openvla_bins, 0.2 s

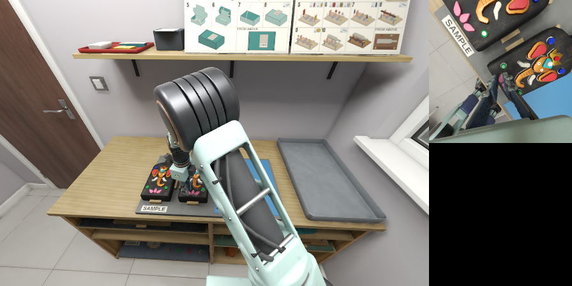R -127 214 730, 0 77 63, 31 -60 74, 15. Base. Camera 734, 0 -77 -64

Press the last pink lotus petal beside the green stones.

128 128 128 128 128 128 0 128 128 128
